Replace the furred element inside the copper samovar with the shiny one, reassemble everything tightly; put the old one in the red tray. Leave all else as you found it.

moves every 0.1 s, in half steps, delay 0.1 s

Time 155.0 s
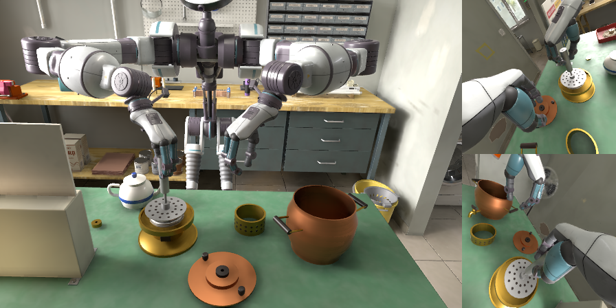C525 R452605440501600497561497421015t521539653i529574654m506575654e338541523 L506594435500600500573500569030t522467653i530417654m506417654e610536529

R502528502
R502516500
R502514500
hold
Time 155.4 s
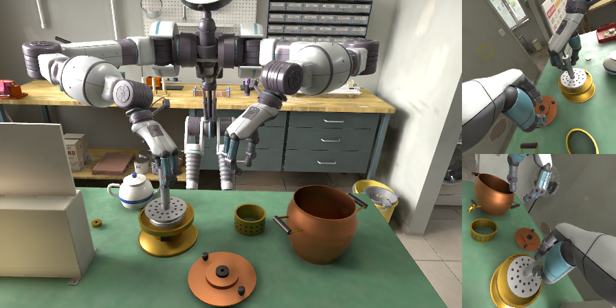C525 R452612440501600497561497421016t521539653i529574654m506575654e338544523 L506594435500600500573500569030t522467653i530417654m506417654e610536529

hold
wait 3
R500502500t501505499i500497499m500498499
Rt500499500i500499500m500499500
Ri500501500m500501500
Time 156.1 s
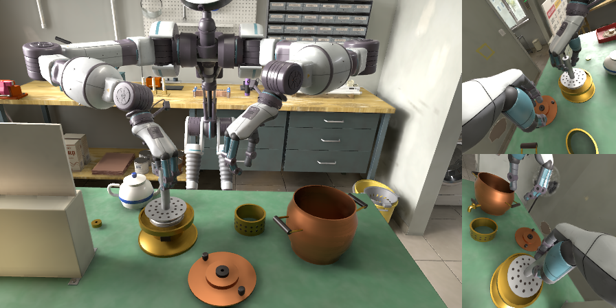C525 R452613440501600496561496421016t521539653i529574654m506575654e338545523 L506594435500600500573500569030t522467653i530417654m506417654e610536529

hold
R500500500t501500500i500502500m500502500
Rt500499500i500502500
Rt500495500i500506500m500506500
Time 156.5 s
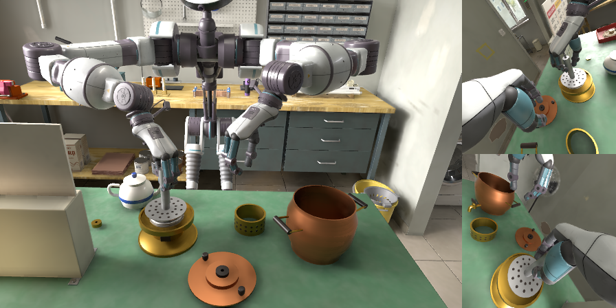C525 R452613440501600497561497421019t521537653i530575654m506577654e338545523 L506594435500600500573500569030t522467653i530417654m506417654e610536529

Rt500491500i500510500m500509500
Rt500491500i500511500m500510500
Rt500495500
hold
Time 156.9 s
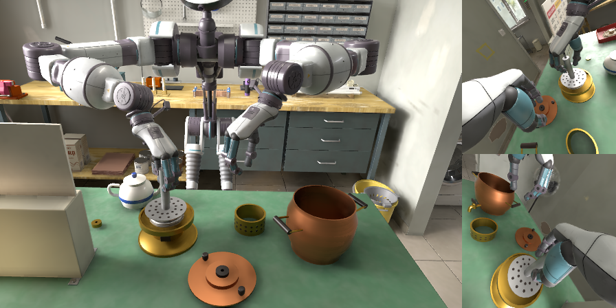C525 R452613440501600496561497421036t521529653i530585654m506586654e338545523 L506594435500600500573500569030t522467653i530417654m506417654e610536529

hold
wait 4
R500488500 L507502507500502500500
R500468500 L518506519500506500500
R502446500 L540512535500510500500
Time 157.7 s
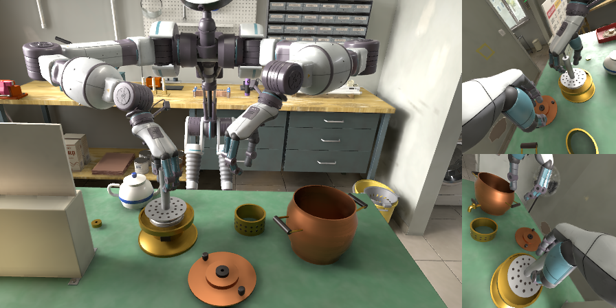C525 R452612440501600497561497421041t521527653i530588654m506589654e338545523 L507594436500600500573500568030t522467653i530417654m506417654e610536529

R502430502e498464502 L561518549500512500500
R507430505500498500500 L578520556500516500500
R517444505500494500500 L588520554500518500500e555516571
R538470509502488502500 L596516544502520500500e551514569
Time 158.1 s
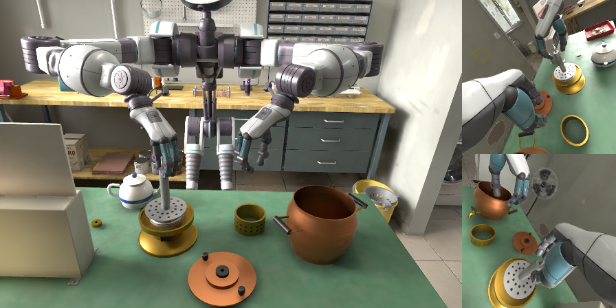C525 R452600440501600496562496421041t521527653i530588654m506589654e338539523 L517597444500600499579500562030t522467653i530417654m506417654e619540539

R566486513502478502500 L600512533502520500500e544514565
R591500518500470502500 L606512522502520502500e536516558
R606504520500466500500 L608506511502520502500e531512553
R613512522500464502500 L611504502502518500500e522510540
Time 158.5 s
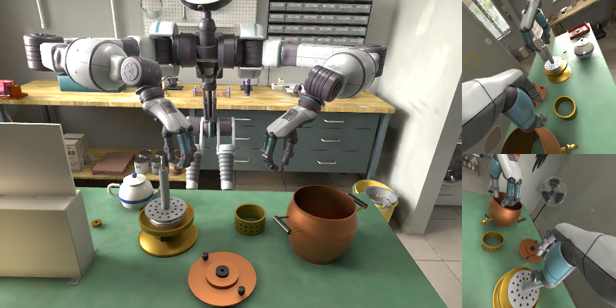C525 R464596443501600497572497431041t521527653i530588654m506589654e344537518 L537600452500600499586500550030t522467653i530417654m506417654e628543553

R615518522502462502500 L609504496502518500500e516510529
R615516512500462500500 L607502487500518500500e510506518
R615520504502462500500 L604508481502520500500e500506502
R615520491502462500500 L600512468502520498500e493508487
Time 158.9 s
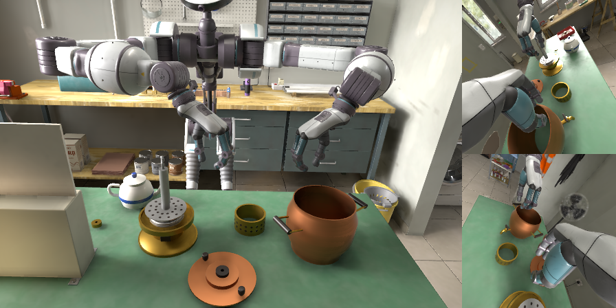C525 R487598447501600498588499452041t521527653i530588654m506589654e360539507 L560601452499600499592501538030t522467653i530417654m506417654e632545560

R615518481502462500500 L593514453500518498500e483508467
R611524472500462500500 L580528443502518498500e471512449
R608514460500462500500 L569526435500516498500
R605518453500462500500 L550534443500512498500
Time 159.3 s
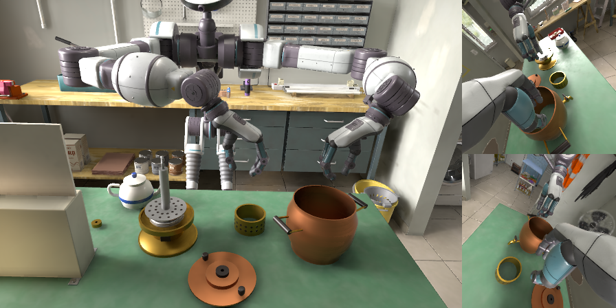C525 R510602444500600499597499477041t521527653i530588654m506589654e383545497 L579604444499600500597501526030t522467653i530417654m506417654e629547554

R600526449500464500500 L533538463502508498500
R598520448498464500500e650530484 L516526478
R594520451498466500500e658520493 L507512493500502498500
R580524460498472500500e644516504
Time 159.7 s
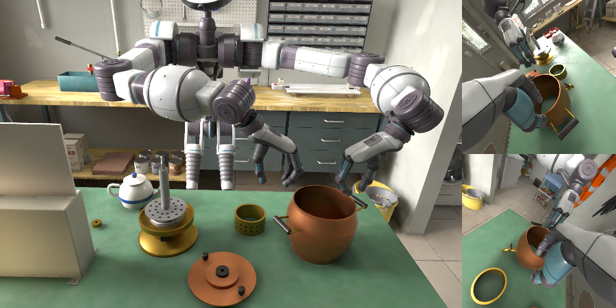C525 R531606434500600501600500503041t521527653i530588654m506589654e412553492 L587610435499600501598501519030t522467653i530417654m506417654e624550545

R555526471498482500500
R529520482498490500500
hold
hold
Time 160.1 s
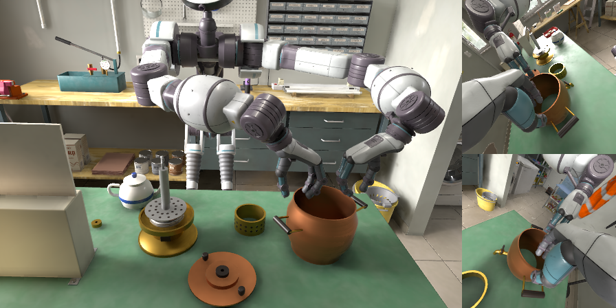C525 R544611428500600501598499519041t521527653i530588654m506589654e436556493 L587611435500600500598500519030t522467653i530417654m506417654e624550545

R498498498
R500500500498500500500
R500510498t500504500i500497500m500497500 L500510500
R497528496t500505500i500496500m500496500 L500528500
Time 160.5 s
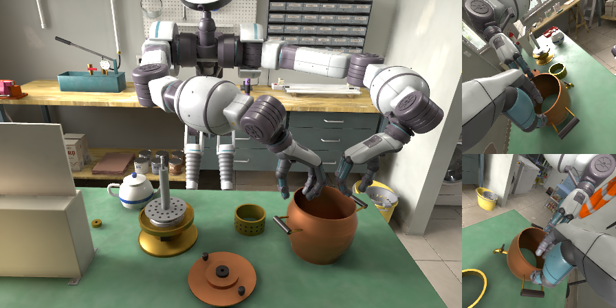C525 R543612427500600500598500519041t521527653i530588654m506589654e436556493 L586610435500600500598500519030t522467653i530417654m506417654e624550545

R497542496i500496500m500496500 L500542500e500510498
R497542496t500501500i500499500m501500500 L500544500e500510498
R499532496t501505500i500498500m500499500 L500536500e498508498
R500522498t500499500i500501500m500501500 L500524500
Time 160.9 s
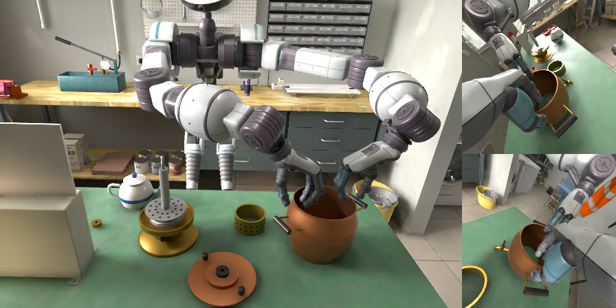C525 R543619427500600500598500519033t521532653i530584654m506585654e437560493 L587618435500600500598500519030t522467653i530417654m506417654e623552545

R500516502t500503500i500498500m500498500 L500516500
Rt500499500i500499500m500499500 L500510502
Rt500501500i500499500m499500500
Rt500499500m500499500
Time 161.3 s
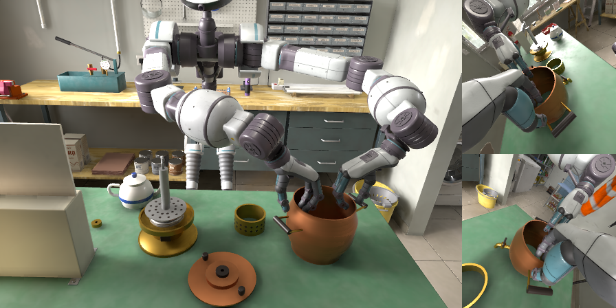C525 R543622427500600500598500519030t521534653i529583654m506584654e437562494 L586621435500600500598500519030t522467653i530417654m506417654e623553545

hold
Rt500502500i500497500m500497500 Lt500498500i500503500m500503500
Rt500504500i500496500m500496500 Lt500496500i500504500m500504500
Rt500504500i500496500m500496500 Li500505500m500505500
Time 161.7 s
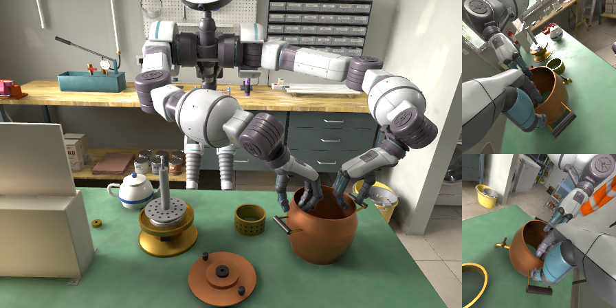C525 R543622427500600500598500519028t521534653i529582654m506582654e437562494 L586621435500600500598500519028t522466653i530418654m506419654e623553545

Rt500504500i500496500m500495500 Lt500497500i500505500m500505500
Rt500504500i500496500m500496500 Lt500497500i500505500m500505500
Ri500496500m500495500 Li500505500m500505500
Rt500504500i500496500m500495500 Lt499497500i500505500m500505500
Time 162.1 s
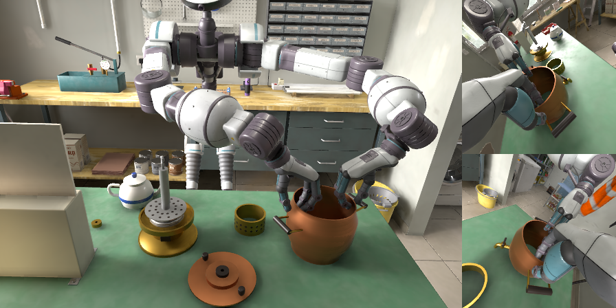C525 R543622427500600500598500519017t522539653i529577654m506577654e437562494 L586621435500600500598500519017t522462653i530424655m506425654e623553545

Rt500504500i500496500m500495500 Lt499497500i500505500m500505500
Rt500504500i500496500m500498500 Lt500497500i500505500m500505500
Rt500504500i500495500m500501500 Lt500496500i500505500m499500500
Rt500504500i500495500 Lm500499500
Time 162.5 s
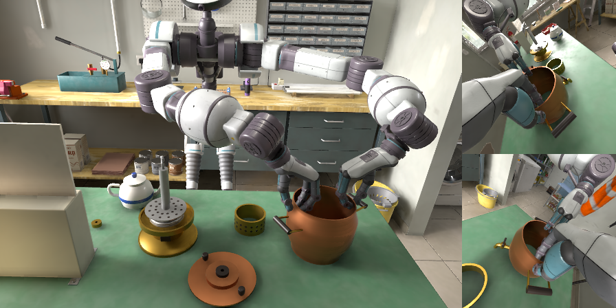C525 R543622427500600500598500519009t522544653i529572655m506573655e437562494 L586621435500600500598500519009t521459653i530430655m506430655e623553545

Rt500504500i501500500 Lt500496501i500500499
Rt500504500i500501499 Lt500496500
Rt499504500 Lt500495500
Rt499500500i500498500m500499500 Lt500495500
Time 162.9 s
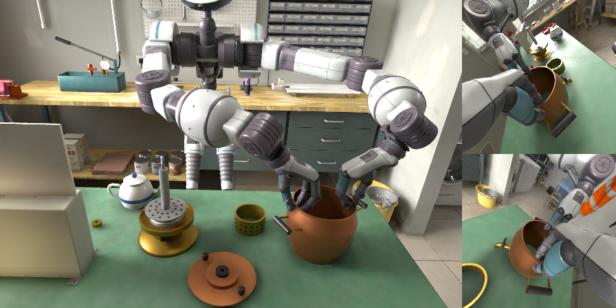C525 R543622427500600500598500519005t522549653i530572655m506575655e437562494 L586621435500600500598500519005t522454653i530430654m506428655e623553545

Rt500505498i500493499m500497499 Lt500496500i500499500
Rt502514494i500487496m500494497 Lt500496499i500502500m500502499
Rt503524490i499482493m501491496 Lt501487494i500510496m500506497
R500500500t503524489i499482492 Lt503477490i499517493m500510495
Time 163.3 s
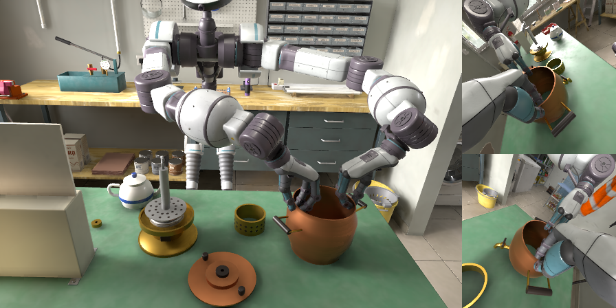C525 R543622427500600500598500519000t522552652i530569655m506572654e437562494 L587621435500600500598500519001t522450653i530429655m506428655e623553545

Ri499482492m500492497 Lt503475489i499519492m501511495
Rm500492497 Li499517493
hold
Lm500509496
L500496500
R498496500
R498494500 L500492500
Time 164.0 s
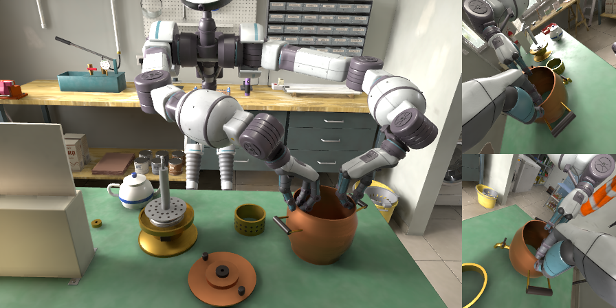C525 R543622427500600500598500519000t521552652i529569654m506571654e437562494 L586621435500600500598500519000t521449652i529431654m506430654e623553545

R498486500 L500486500
R498474502 L500474500
R488458502500502500500 L490458502
R471444506500504500500e455468489 L472442502500502500500
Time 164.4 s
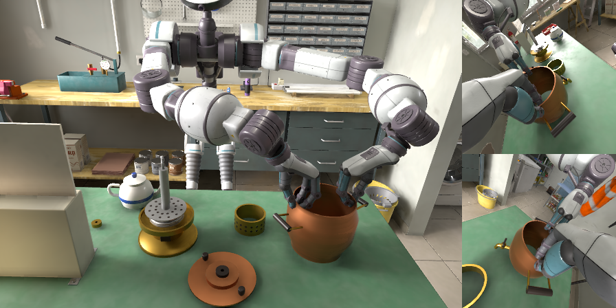C525 R543619427500600500598500519000t521552652i529569654m506571654e437561494 L586618435500600500598500519000t521449652i529431654m506430654e623553545

R449432508500506500500e430462485 L451430502500506500500
R429426510500506500500e408460490 L433424501500508500500
R417422513502508500500e399462494 L420420500500508500500
R413422513502510500500e396462498 L416422500500508500500e483468477
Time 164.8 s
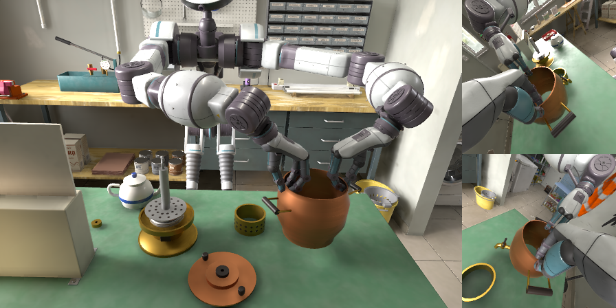C525 R533606428500600499599500515000t521552652i529569654m506571654e424554492 L576605435500600500599500515000t521449652i529431654m506430654e623548544

R411424514502510500500e399464504 L414424501500510500500e480468473
R411424514500510500500e402462509 L413424501500510500500e478470470
R409424516502510502500e407462513 L412424499500510502500e473472467
R407426516502510502500e409462516 L410426500500510502500e469472465
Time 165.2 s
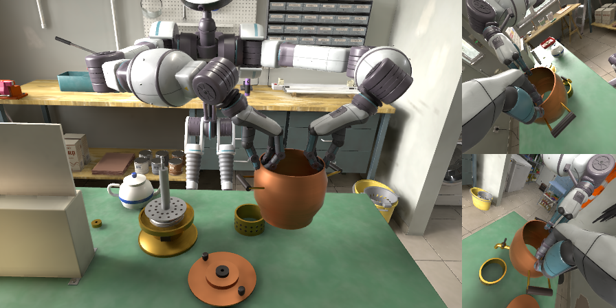C525 R515590431500600499600500508000t521552652i529569654m506571654e403546492 L559589435501600500600499508000t521449652i529431654m506430654e619542539

R409426516502510500500e414464519 L412426499500510500500e466470464
R409424514502508500500e417464525 L412424499500510500500e464468464
R409424516502508502500e424464526 L411424502500510500500e462468463
R411426516502510502500e426464527 L413426501502510502500e456468462
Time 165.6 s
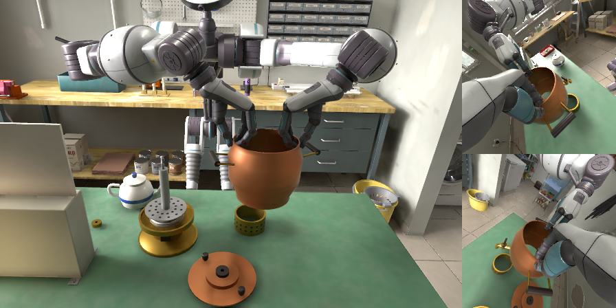C525 R497576434501600500600499501000t521552652i529569654m506571654e385539497 L541575435500600500600500501000t521449652i529431654m506430654e612536532

R411426516500510502500e429466531 L413426501500510502500e456466462
R411426514500510500500e431466532 L412426499500508500500e451464461
R409428514502510500500e433470534 L411428502500508500500e447466462
R407432515502510500500e436472535 L408432500500510500500e443466460
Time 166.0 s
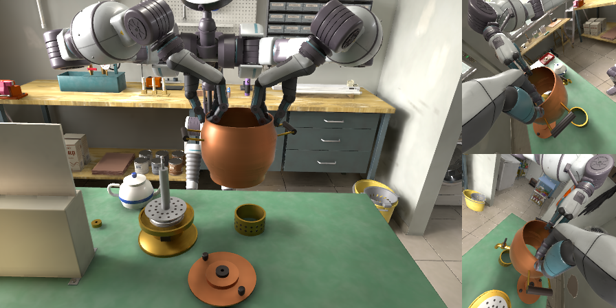C525 R479561437501600499600499494000t521552652i529569654m506571654e369532503 L523560435501600500600499494000t521449652i529431654m506430654e603529524

R407432515500510502500e436472539 L406432498500510500500e440464463
R405440515500510502500e439478541 L402440501500510500500e434468458
R401444516500510502500e437480543 L400444500500510500500e432466465
R397454517502510500500e436486546 L396454500500510502500e427472464
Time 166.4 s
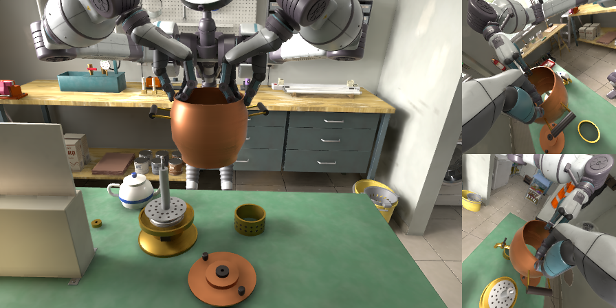C525 R460548440500600499599499487000t521552652i529569654m506571654e356527511 L503547434500600500599500487000t521449652i529431654m506430654e591522515

R395470517502510500500e436494547 L394470501500510500500e428480465
R395488515502510502500e436504549 L394488501500510500500e428490465
R406512511500508502500e444514546 L404510501500508500500e436498468
R426530507500506502500e453520540 L424530499500506500500e454512476
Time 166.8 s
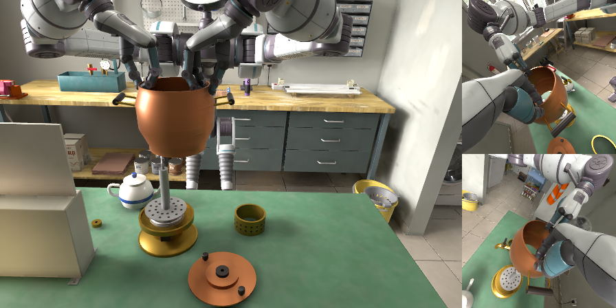C525 R438544443500600500598500480000t521552652i529569654m506571654e343526521 L482543435501600500598500480000t521449652i529431654m506430654e576518508

R452548506500504500500e463524530 L453548499e476522484
R478566504502502502500e473530520 L478568500500502502500e496534493
R495580503e482534512 L494582501e512540498
R500588500e485536509 L502590500e516546499
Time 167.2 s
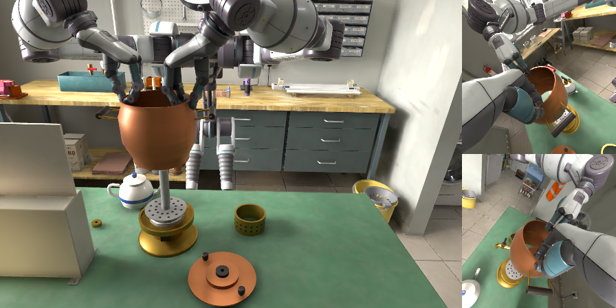C525 R429555444500600500597500478000t521552652i529569654m506571654e334531527 L472554434501600500597499477000t521449652i529431654m506430654e569522504

R502594500e487540509 L502594500e518548500
R500592500e489538508 L500592500e517546503
R498592500e489538508 L500590502e513544502
R500590502e489536508 L500590502e508544500
